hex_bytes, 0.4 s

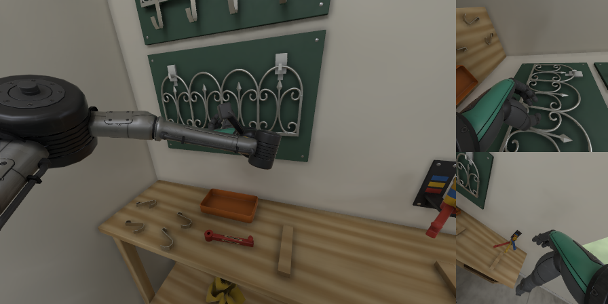R 441 -95 96, 0 100 0, 35 0 94, 96, tips 15 -12 123, 21 106 124, 4 106 125, -13 107 122, -28 104 102. L -22 113 511, 5 -34 94, 82 -52 -24, 23, tips 15 -26 124, 24 -64 126, 6 -64 126, -10 -40 66, -21 -39 60. Base. Head 21 14. Camera 468, -3 41 91, 100 7 0

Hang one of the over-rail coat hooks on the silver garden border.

8008008008008008000008008008008008008008008008008008008008008008007A47457939BAB2C480D698007F38007F98287FB80081E7FB8008008007FD7F3800800800800800800
